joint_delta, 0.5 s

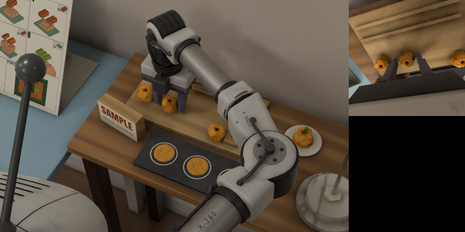R joints 18 95 -91 85 -84 90 -120, 761 242 812, -1 0 -100, 13 -99 0, 50. Torso joints 524. Camera 88 -256 1840, 50 36 -79, 56 -83 -3

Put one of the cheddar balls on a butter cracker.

R501498498501498498500494
